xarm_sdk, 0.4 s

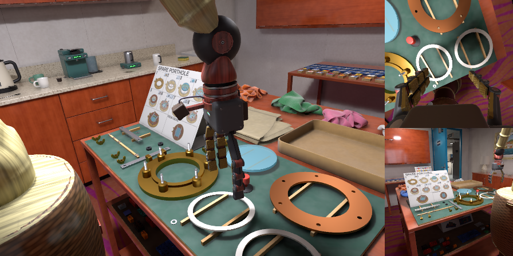R 430 -246 165, 1 -4 -100, -39 -92 3, 106. Base. Camera 109 -586 487, 53 75 -40, 79 -61 -8
arm.set_servo_cartesian([430.0, -245.9, 165.3, 178.3, -1.6, -23.1])
arm.set_gripper_position(682)
base.move(0.0, 0.0, 0.0)

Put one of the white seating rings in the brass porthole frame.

arm.set_servo_cartesian([405.6, -205.4, 142.0, 176.9, -3.4, -49.9])
arm.set_gripper_position(316)
